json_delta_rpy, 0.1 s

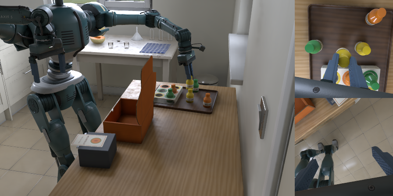R 336 -357 1139, 0 0 -100, 0 -100 0, 110. L 588 306 970, 23 1 -97, 7 -100 0, 21. Base. Camera 1224 -1067 1536, -50 76 -42, 84 54 -1

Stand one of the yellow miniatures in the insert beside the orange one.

{"left": {"position": {"x": -21.5, "y": 1.7, "z": 0.2}, "grip": 0.16}}
